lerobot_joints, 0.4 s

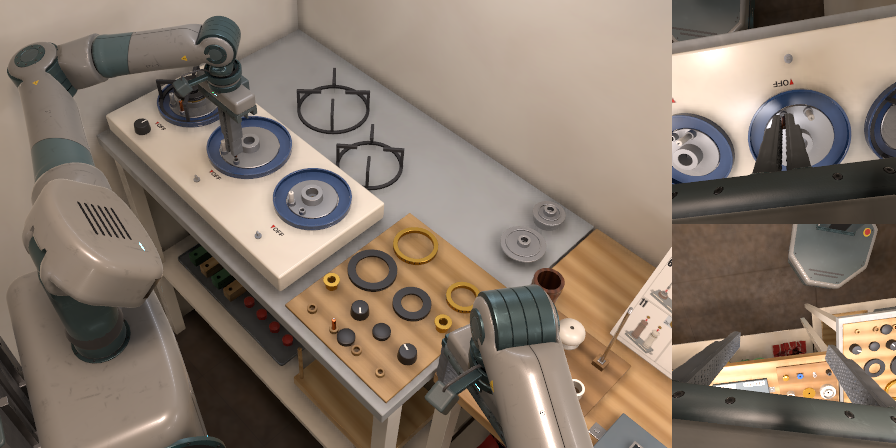R joints 124 54 -91 123 -59 100 -108, 432 -261 274, 0 0 -100, 0 100 0, 128. L joints 124 92 -111 121 -84 101 -134, 393 533 108, -1 0 -100, -27 96 0, 6. Torso joints 646. Base. Camera 108 -522 1135, 28 58 -77, 90 -44 0
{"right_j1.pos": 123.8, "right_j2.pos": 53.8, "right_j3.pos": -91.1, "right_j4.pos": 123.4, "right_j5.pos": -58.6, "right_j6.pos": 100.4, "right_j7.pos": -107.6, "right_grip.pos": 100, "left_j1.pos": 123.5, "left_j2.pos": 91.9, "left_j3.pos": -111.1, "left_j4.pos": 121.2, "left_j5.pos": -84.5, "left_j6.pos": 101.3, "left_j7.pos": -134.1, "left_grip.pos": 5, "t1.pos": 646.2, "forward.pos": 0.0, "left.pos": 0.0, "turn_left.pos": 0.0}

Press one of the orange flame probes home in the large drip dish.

{"right_j1.pos": 123.8, "right_j2.pos": 53.8, "right_j3.pos": -91.1, "right_j4.pos": 123.4, "right_j5.pos": -58.6, "right_j6.pos": 100.4, "right_j7.pos": -107.6, "right_grip.pos": 100, "left_j1.pos": 122.7, "left_j2.pos": 92.1, "left_j3.pos": -111.6, "left_j4.pos": 121.4, "left_j5.pos": -85.1, "left_j6.pos": 100.3, "left_j7.pos": -133.6, "left_grip.pos": 0, "t1.pos": 646.2, "forward.pos": -0.2, "left.pos": 0.0, "turn_left.pos": 0.0}
